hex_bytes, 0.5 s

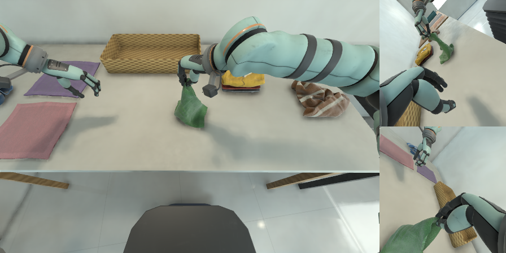R -10 286 320, -17 97 16, -72 -23 65, 0, tips 10 36 103, 18 46 105, 2 48 105. L -324 324 316, 0 100 1, -96 0 -27, 31, tips 13 -18 105, 18 -61 105, 3 -61 106. Base. Head 0 45. Camera 467, 0 86 51, 100 0 0

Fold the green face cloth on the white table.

AB774AAE592180680EFFF8008008008008008008008008008008008008008008009F6800800800800800800800800800800800800800800
